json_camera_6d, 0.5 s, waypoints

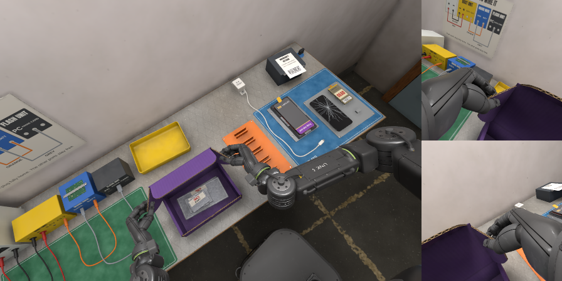R 38 46 660, -82 9 57, 16 -91 37, 0, tips 13 34 104, 18 45 104, 3 44 105, -11 43 102, -23 44 92. L -177 185 629, 29 -60 75, 96 21 -21, 0, tips 13 -34 104, 17 -45 105, 3 -44 104, -11 -44 101, -23 -40 91. Base. Camera 808, -11 -40 -91
{"right": {"position": [0.038, 0.046, 0.660], "rotation": [-0.552, -0.398, -0.732, 0.163, -0.913, 0.374], "gripper": 0.000, "thumb": [0.013, 0.034, 0.104], "index": [0.018, 0.045, 0.104], "middle": [0.003, 0.044, 0.105], "ring": [-0.011, 0.043, 0.102], "little": [-0.023, 0.044, 0.092]}, "left": {"position": [-0.177, 0.185, 0.629], "rotation": [0.033, -0.773, -0.634, 0.956, 0.210, -0.206], "gripper": 0.000, "thumb": [0.013, -0.034, 0.104], "index": [0.017, -0.045, 0.105], "middle": [0.003, -0.044, 0.104], "ring": [-0.011, -0.044, 0.101], "little": [-0.023, -0.040, 0.091]}, "base": [0.000, 0.000, 0.000]}

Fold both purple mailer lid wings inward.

{"right": {"position": [0.021, 0.066, 0.655], "rotation": [-0.489, -0.485, -0.725, 0.362, -0.869, 0.337], "gripper": 0.000, "thumb": [0.012, 0.045, 0.100], "index": [0.017, 0.038, 0.102], "middle": [0.004, 0.041, 0.104], "ring": [-0.010, 0.041, 0.101], "little": [-0.023, 0.043, 0.092]}, "left": {"position": [-0.152, 0.177, 0.630], "rotation": [-0.072, -0.751, -0.656, 0.991, 0.019, -0.131], "gripper": 0.000, "thumb": [0.014, -0.046, 0.099], "index": [0.017, -0.037, 0.102], "middle": [0.003, -0.041, 0.103], "ring": [-0.010, -0.042, 0.101], "little": [-0.022, -0.041, 0.091]}, "base": [0.000, 0.000, 0.000]}
